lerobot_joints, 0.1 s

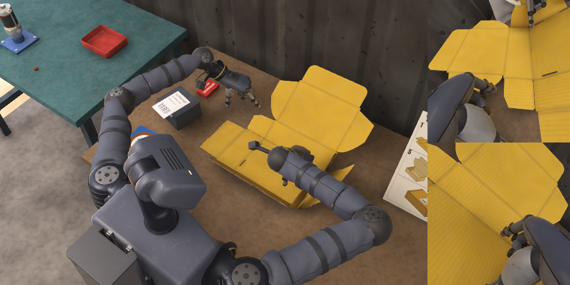R joints 90 29 -97 111 48 -78 85, 541 -39 51, 4 1 -100, 100 7 4, 65, tips 15 -8 124, 15 101 125, 6 44 74, -10 40 66, -21 40 60. L joints 85 46 -86 65 125 -61 -58, 650 245 79, 5 -14 -99, -40 91 -15, 68, tips 15 10 124, 16 -104 124, 7 -43 74, -9 -40 66, -21 -39 59. Torso joints 560. Base. Camera -282 -552 1370, 44 46 -77, 64 -77 -9
{"right_j1.pos": 89.7, "right_j2.pos": 28.7, "right_j3.pos": -96.8, "right_j4.pos": 111.1, "right_j5.pos": 47.6, "right_j6.pos": -77.5, "right_j7.pos": 85.3, "right_grip.pos": 68, "right_thumb_x.pos": 15.3, "right_thumb_y.pos": -7.8, "right_thumb_z.pos": 124.3, "right_index_x.pos": 14.9, "right_index_y.pos": 100.6, "right_index_z.pos": 125.3, "right_middle_x.pos": 6.5, "right_middle_y.pos": 43.9, "right_middle_z.pos": 73.8, "right_ring_x.pos": -9.6, "right_ring_y.pos": 39.7, "right_ring_z.pos": 66.3, "right_little_x.pos": -21.0, "right_little_y.pos": 39.5, "right_little_z.pos": 60.0, "left_j1.pos": 85.1, "left_j2.pos": 46.4, "left_j3.pos": -85.6, "left_j4.pos": 64.6, "left_j5.pos": 124.6, "left_j6.pos": -61.5, "left_j7.pos": -58.4, "left_grip.pos": 71, "left_thumb_x.pos": 15.2, "left_thumb_y.pos": 9.8, "left_thumb_z.pos": 123.8, "left_index_x.pos": 15.6, "left_index_y.pos": -104.0, "left_index_z.pos": 124.4, "left_middle_x.pos": 6.5, "left_middle_y.pos": -43.3, "left_middle_z.pos": 74.4, "left_ring_x.pos": -9.5, "left_ring_y.pos": -39.8, "left_ring_z.pos": 66.0, "left_little_x.pos": -21.2, "left_little_y.pos": -38.8, "left_little_z.pos": 59.5, "t1.pos": 559.9, "forward.pos": 0.0, "left.pos": 0.0, "turn_left.pos": 0.0}

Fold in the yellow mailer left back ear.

{"right_j1.pos": 87.8, "right_j2.pos": 26.5, "right_j3.pos": -99.0, "right_j4.pos": 110.0, "right_j5.pos": 45.1, "right_j6.pos": -79.4, "right_j7.pos": 90.9, "right_grip.pos": 68, "right_thumb_x.pos": 15.3, "right_thumb_y.pos": -7.7, "right_thumb_z.pos": 124.3, "right_index_x.pos": 14.8, "right_index_y.pos": 101.3, "right_index_z.pos": 125.1, "right_middle_x.pos": 6.5, "right_middle_y.pos": 43.9, "right_middle_z.pos": 73.9, "right_ring_x.pos": -9.7, "right_ring_y.pos": 39.6, "right_ring_z.pos": 65.8, "right_little_x.pos": -20.7, "right_little_y.pos": 39.5, "right_little_z.pos": 60.0, "left_j1.pos": 84.3, "left_j2.pos": 41.7, "left_j3.pos": -82.6, "left_j4.pos": 51.2, "left_j5.pos": 128.6, "left_j6.pos": -72.0, "left_j7.pos": -72.0, "left_grip.pos": 71, "left_thumb_x.pos": 15.4, "left_thumb_y.pos": 9.0, "left_thumb_z.pos": 124.0, "left_index_x.pos": 15.6, "left_index_y.pos": -104.0, "left_index_z.pos": 124.5, "left_middle_x.pos": 6.5, "left_middle_y.pos": -43.3, "left_middle_z.pos": 74.5, "left_ring_x.pos": -9.5, "left_ring_y.pos": -39.9, "left_ring_z.pos": 66.1, "left_little_x.pos": -21.0, "left_little_y.pos": -38.8, "left_little_z.pos": 59.6, "t1.pos": 561.7, "forward.pos": 0.0, "left.pos": 0.0, "turn_left.pos": 0.0}
